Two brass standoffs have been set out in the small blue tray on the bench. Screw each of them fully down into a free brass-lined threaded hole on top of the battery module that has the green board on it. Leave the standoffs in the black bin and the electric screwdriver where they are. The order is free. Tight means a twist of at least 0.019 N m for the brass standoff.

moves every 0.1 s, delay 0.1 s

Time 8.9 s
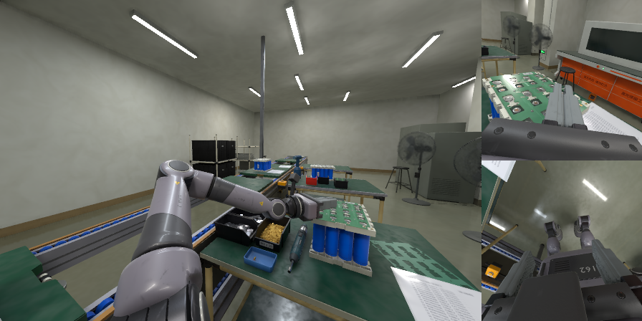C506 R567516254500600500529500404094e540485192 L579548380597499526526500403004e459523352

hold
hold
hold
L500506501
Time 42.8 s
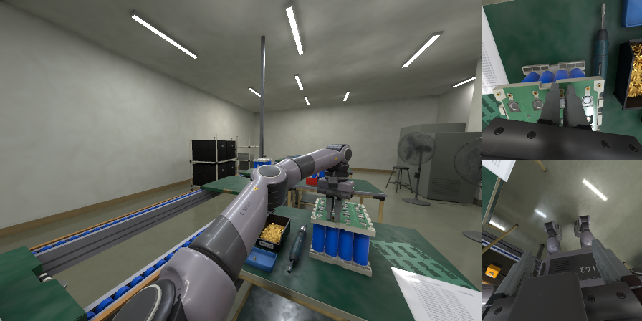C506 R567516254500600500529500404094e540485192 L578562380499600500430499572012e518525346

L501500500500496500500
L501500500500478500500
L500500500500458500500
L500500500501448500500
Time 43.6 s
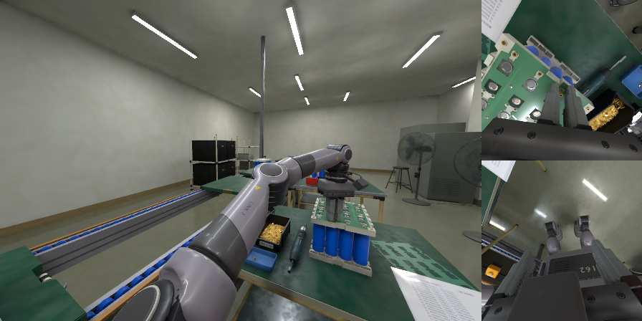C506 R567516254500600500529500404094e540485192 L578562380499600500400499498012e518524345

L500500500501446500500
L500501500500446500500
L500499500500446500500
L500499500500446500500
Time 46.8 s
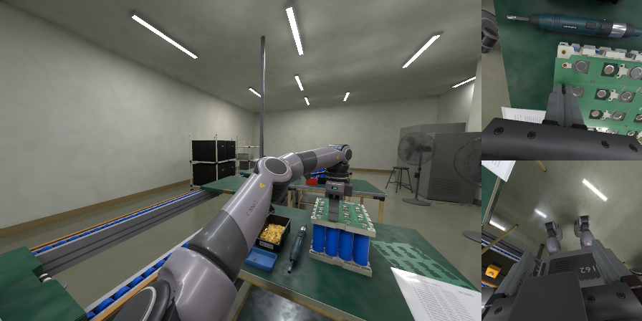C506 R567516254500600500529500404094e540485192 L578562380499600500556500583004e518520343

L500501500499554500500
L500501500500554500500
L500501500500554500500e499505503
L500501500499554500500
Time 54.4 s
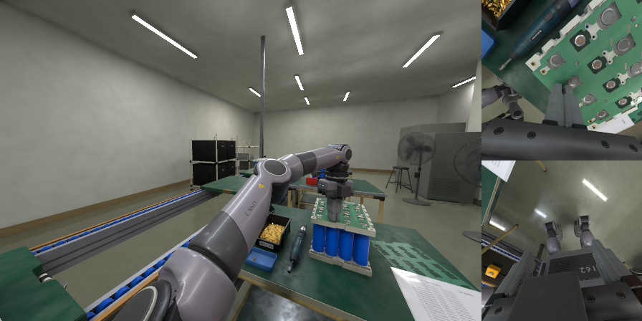C506 R567516254500600500529500404094e540485192 L578562380499600500600501507004e518521344

L499500499499554500500
L499500499499554500500
L499500500499555500500e500505503
L499500500499555501500
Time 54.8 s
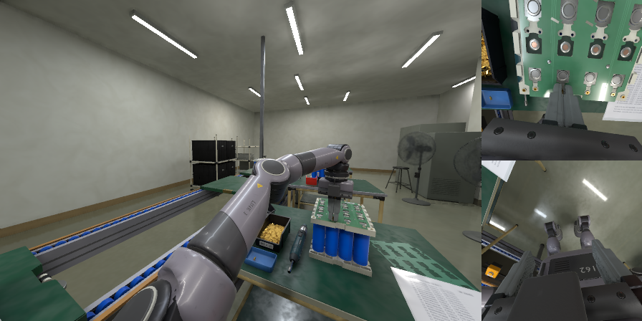C506 R567516254500600500529500404094e540485192 L578562380500600500574500433004e517521344

L499500500500554501500
L499500500500554500500
L499500500499554500500
L499500500499554500500
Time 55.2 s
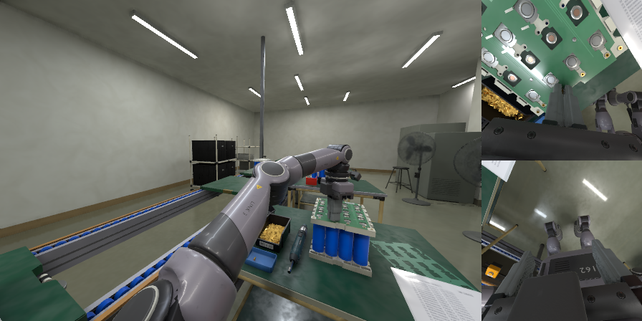C506 R567516254500600500529500404094e540485192 L579562380500600500503500400004e518523345

L499500500500554500500
L499500500500554500500e498504503
L499500501500554500500
L499500501499554500500
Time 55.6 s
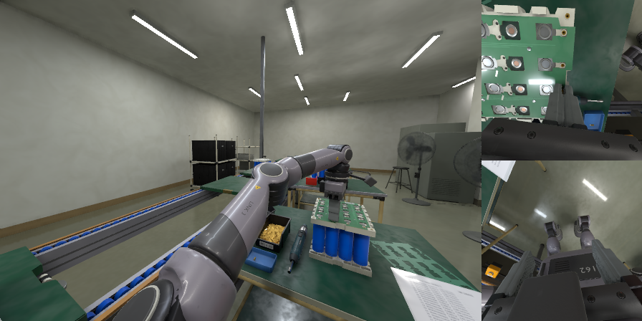C506 R567516254500600500529500404094e540485192 L579562380499600500438500422004e518524345

L499500501500554500500
L499500501500554500500
L499500501500554500500
L499500501500554500500
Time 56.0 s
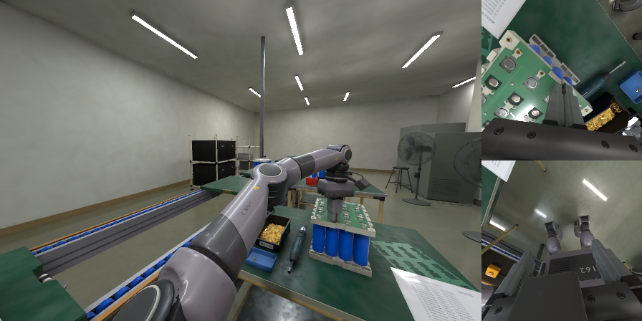C506 R567516254500600500529500404094e540485192 L578562380500600500400500501004e517524346

L499500501500554500500e501504501
L499500501500550500500
L500500501500532500500
hold
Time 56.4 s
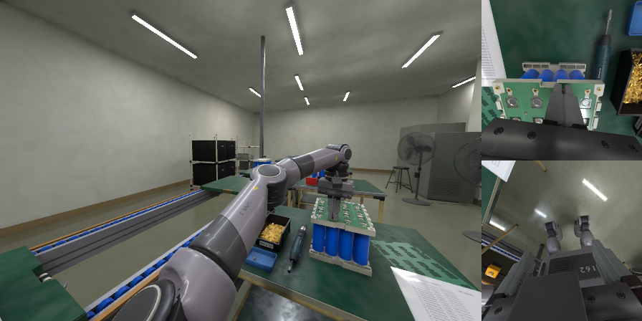C506 R567516254500600500529500404094e540485192 L578562380500600500423500564004e517525346

hold
hold
L500500501500500500510
L500500501500500500508
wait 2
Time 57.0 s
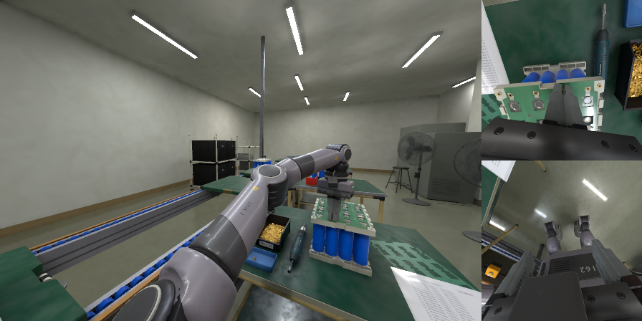C506 R567516254500600500529500404094e540485192 L578562380500600499430500572004e518525346

hold
hold
L500500499500488501500
L500500499500466501500
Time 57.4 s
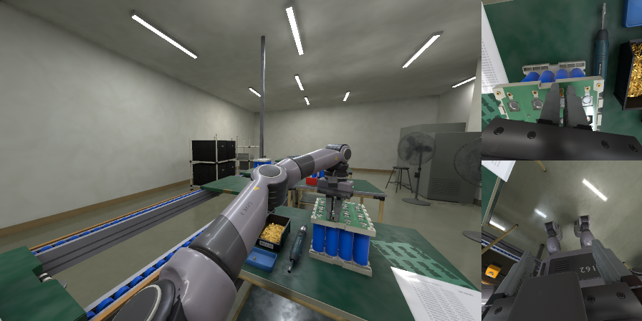C506 R567516254500600500529500404094e540485192 L578562380500600500429500570012e518525346

L500500500501451500500
L500500500501447500500
L500500500500446500500
L501500500500446500500
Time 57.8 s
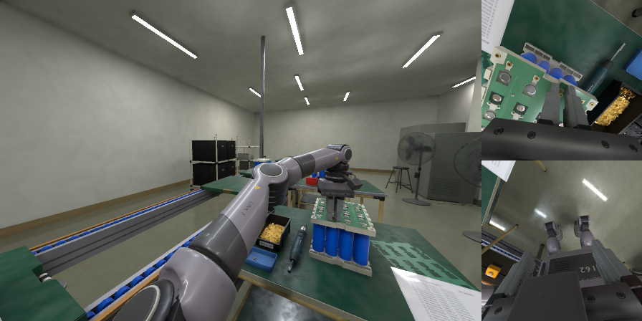C506 R567516254500600500529500404094e540485192 L578562380499600500400499508012e518524345

L500500500501445500500
L500500500501446500500
L500500500500446500500
L500500500500446500500
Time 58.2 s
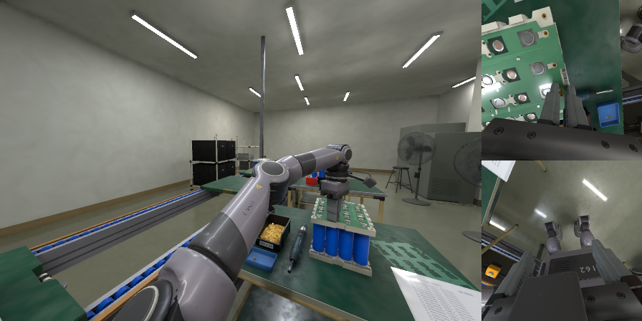C506 R567516254500600500529500404094e540485192 L578562380499600500426499433012e518523345

L500499500501446500500
L500499500501446500500
L501500500500446500500e500501500
L500501500500446500500
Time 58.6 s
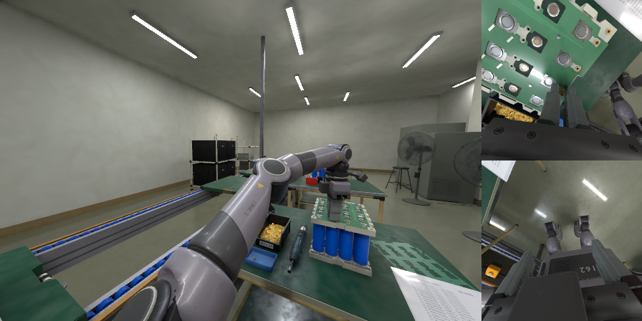C506 R567516254500600500529500404094e540485192 L578562380499600500497500400012e518521344

L500501500500445500500
L500499500501446500500
L500499500501446500500
L500500500500446500500
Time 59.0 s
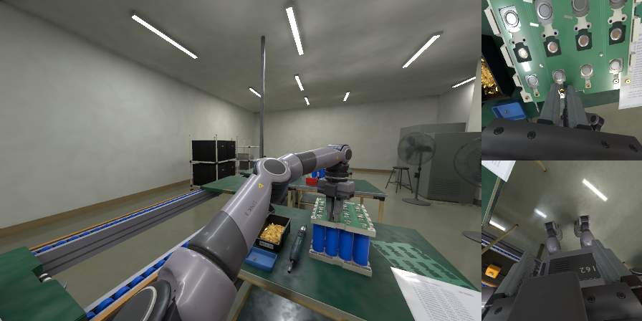C506 R567516254500600500529500404094e540485192 L578562380500600500562500422012e518521344

L500500500500446500500
L500500500500446501500e501501499
L500500500500446500500
L500501500500445500500
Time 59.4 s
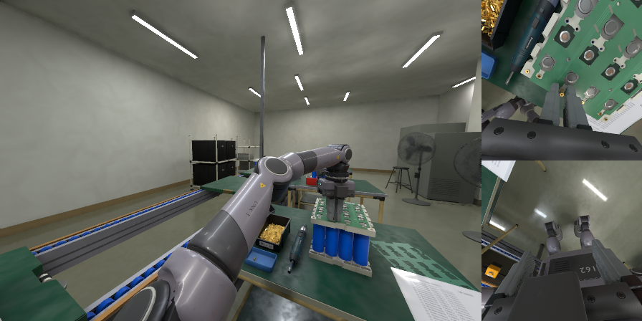C506 R567516254500600500529500404094e540485192 L578562380499600500600501501012e518520343

L500500500501445500500e501500500
L500500500501446501500
L500500500500446500500
L500500500500446500500
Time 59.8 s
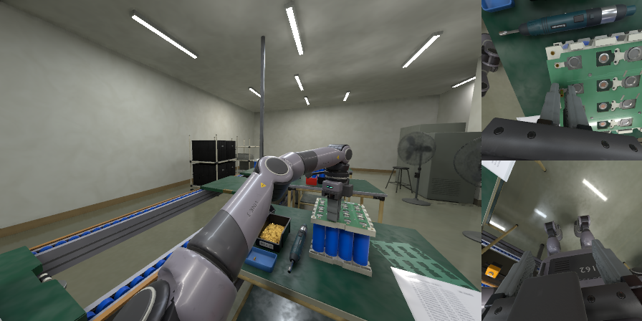C506 R567516254500600500529500404094e540485192 L578562380499600500568501573012e518520343

L500500500500458500500
L500500500500480500500
L500500500500495500500
hold
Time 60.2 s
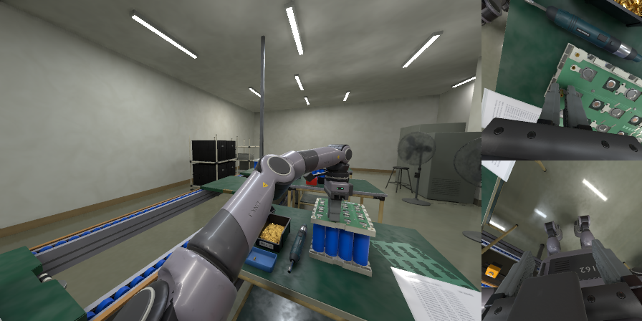C506 R567516254500600500529500404094e540485192 L578562380499600500527500596012e519519342

hold
L500500500500500500488
hold
hold
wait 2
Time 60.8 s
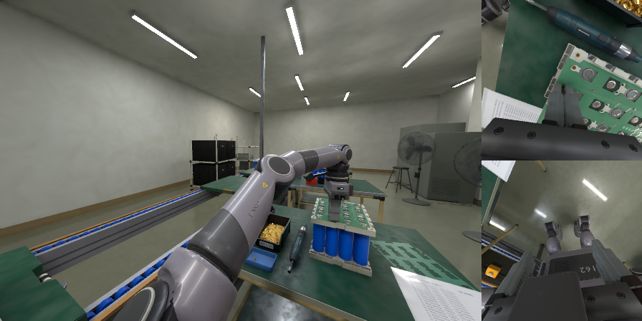C506 R567516254500600500529500404094e540485192 L578562380499600500527500596004e519519342

hold
L500500500500512500500
L500500500500533500500
L500500500500548500500
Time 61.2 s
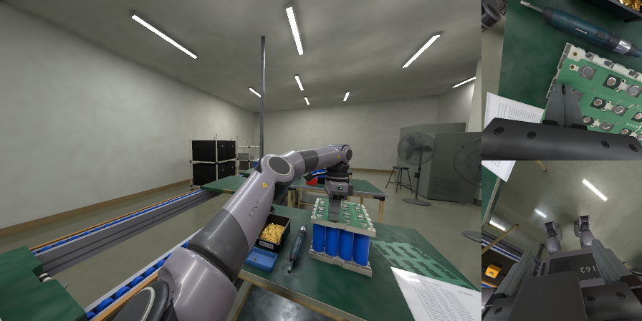C506 R567516254500600500529500404094e540485192 L578562380499600500539500592004e519519342

L500500500499553500500
L500500500499554500500
L500500500500554500500e498504504
L500500500500554500500
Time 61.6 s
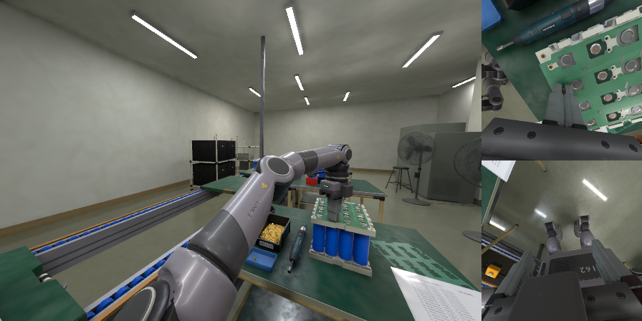C506 R567516254500600500529500404094e540485192 L578562380499600500589501546004e519520343

L500500500499554500500
L500500500499554500500
L499500500500554500500
L499500500500554500500
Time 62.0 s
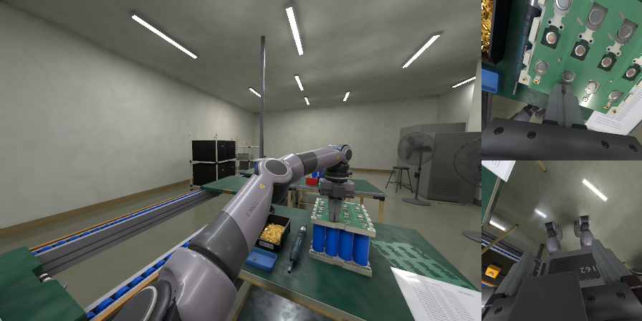C506 R567516254500600500529500404094e540485192 L578562380499600499595501469004e518521343

L499500500500554500500
L499500500499554500500
L499500500499554500500e500505503
L499500500500554500500
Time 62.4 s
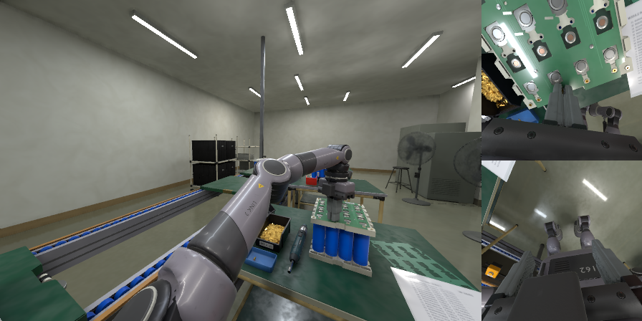C506 R567516254500600500529500404094e540485192 L578562380499600500534500406004e518521344

L499500500500554500500
L499500500499554500500
L499500500499554500500
L499500500500554500500
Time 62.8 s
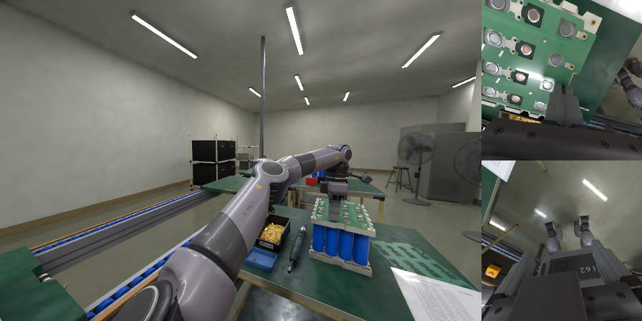C506 R567516254500600500529500404094e540485192 L578562380500600500465500406004e518523345

L499500500500554500500
L499500500500554500500e501503502
L499500500499554500500
L499500500499555500500
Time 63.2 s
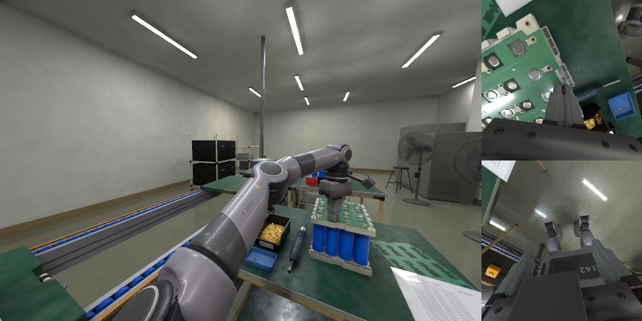C506 R567516254500600500529500404094e540485192 L578562380500600500405500469004e517523345

L499500500500554501500
L499500500500554500500
L499500500500554500500e500503503
L499500501500542500500
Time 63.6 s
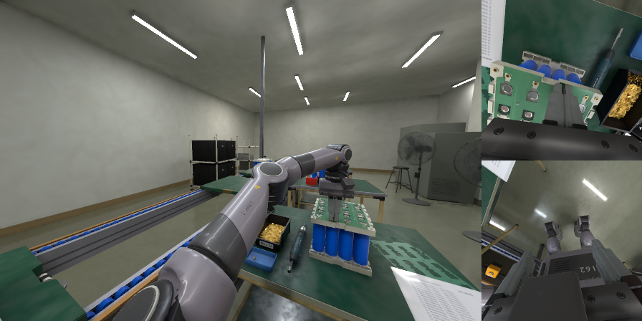C506 R567516254500600500529500404094e540485192 L578562380500600500412500548004e517523345

L499500500500521501500
hold
hold
L499499500500499500510
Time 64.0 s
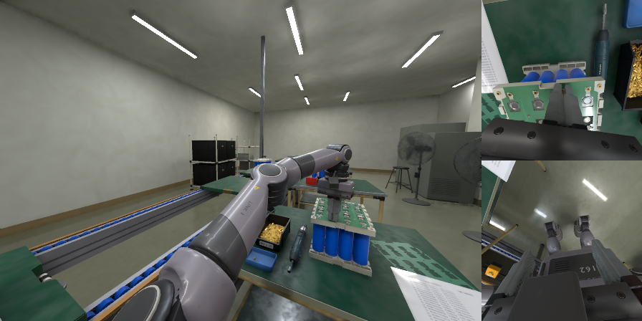C506 R567516254500600500529500404094e540485192 L578562380500600500429500571004e517524346

L499499500500499500508
hold
hold
L501500500500496500500
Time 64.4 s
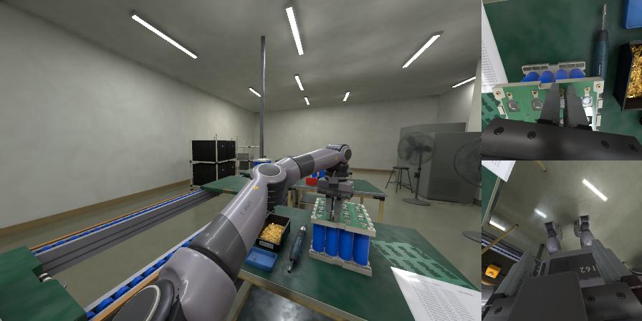C506 R567516254500600500529500404094e540485192 L578562380500600500429500570012e517524346

L501500500500478500500
L500500500500458500500
L500500500500447500500
L501500500500446500500
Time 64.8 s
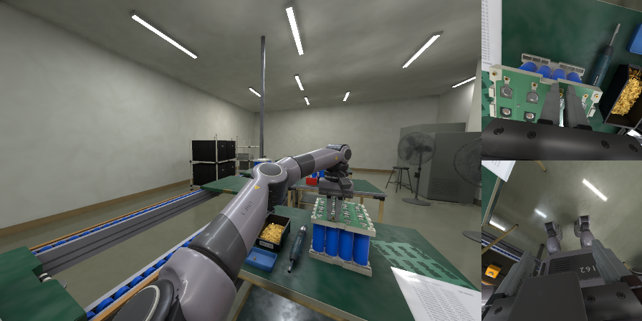C506 R567516254500600500529500404094e540485192 L578562380500600500411500545012e517524345

L500500500500446501500e501501499
L500500500500446501500
L500501500501446500500
L500500500501446500500
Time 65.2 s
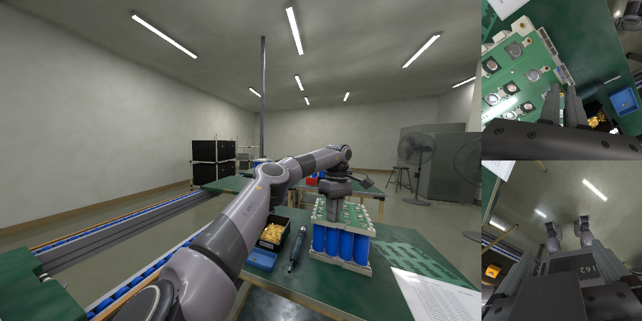C506 R567516254500600500529500404094e540485192 L578562380499600500410499457012e518524345

L499499500500446500500
L500500500500445500500
L501500500501446500500e500500500
L501500500501446500500
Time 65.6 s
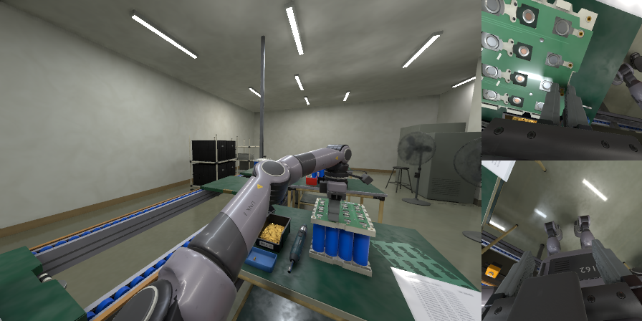C506 R567516254500600500529500404094e540485192 L578562380499600500469499405012e518522344

L500500500500446500500
L500499500500446500500
L500499500501446500500
L500500500501445500500
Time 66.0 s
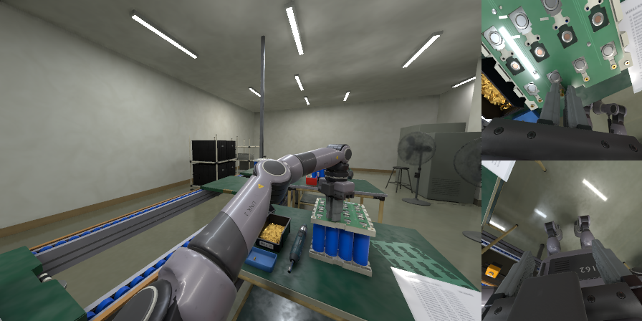C506 R567516254500600500529500404094e540485192 L578562380500600500547500412012e518522344

L500501500500446500500e500500500
L500500500500446500500
L500500500500446500500
L500500500500446500500
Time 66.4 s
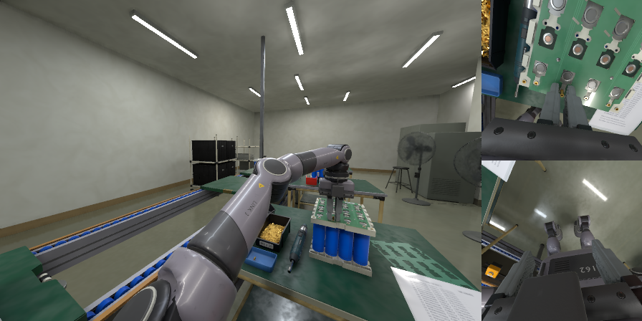C506 R567516254500600500529500404094e540485192 L578562380500600500596500473012e518521344

L500500500500446501500
L500500500500446501500
L500500500501446500500e499499501
L500500500501446500500
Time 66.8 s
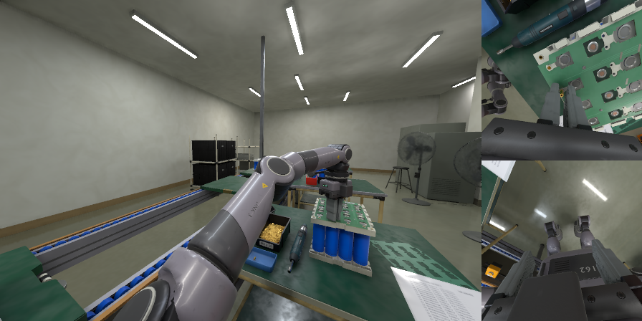C506 R567516254500600500529500404094e540485192 L578562380499600499591501541012e519520342

L499500500500446500500
L500500499500449500500
L500500500500468500500
L500500500500488500500
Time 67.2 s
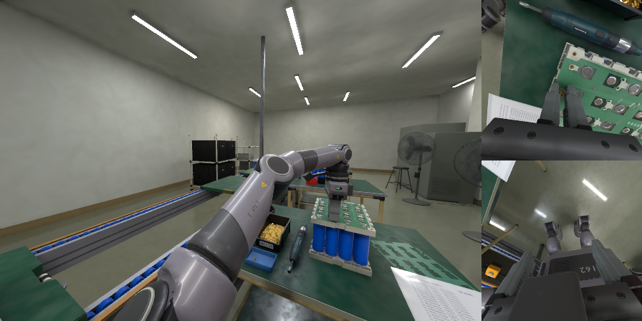C506 R567516254500600500529500404094e540485192 L578562380499600500529500596012e518519342

L500500500
hold
L500500500500501500488
hold
hold
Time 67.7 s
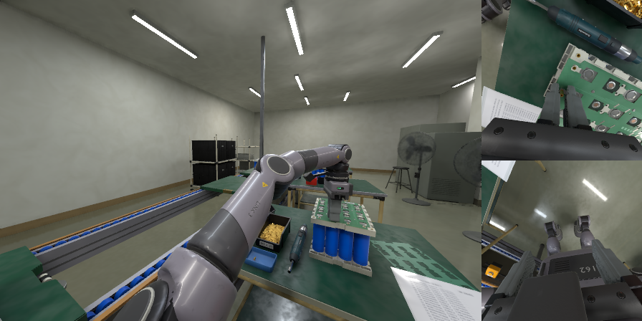C506 R567516254500600500529500404094e540485192 L578562380500600500525500597012e518519342

hold
hold
hold
L500500500500503500500
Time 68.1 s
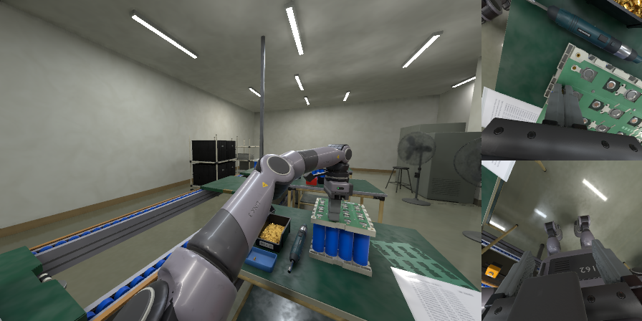C506 R567516254500600500529500404094e540485192 L578562380500600500526500597004e518519342

L500500500500522500500
L500500500500543500500
L500500500500552500500
L500500500500554500500
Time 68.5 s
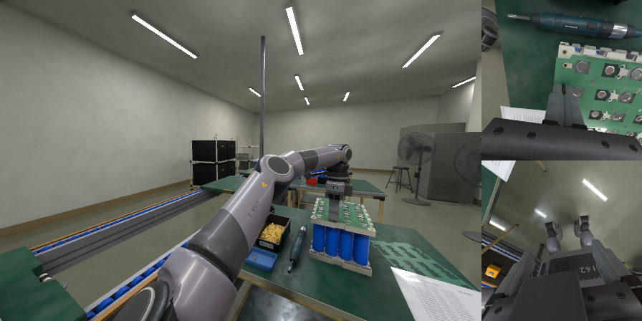C506 R567516254500600500529500404094e540485192 L578562380499600500555500584004e518519342

L500500500499554500500e499505503
L500500500499554500500
L500500500500554500500
L500500500500554500500
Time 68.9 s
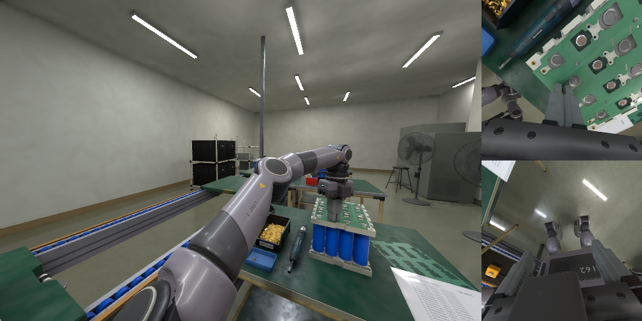C506 R567516254500600500529500404094e540485192 L578562380499600500600501509004e518521343

L500500500499554500500
L499500500499554500500
L499500500500554500500
L499500500500555500500e499504503
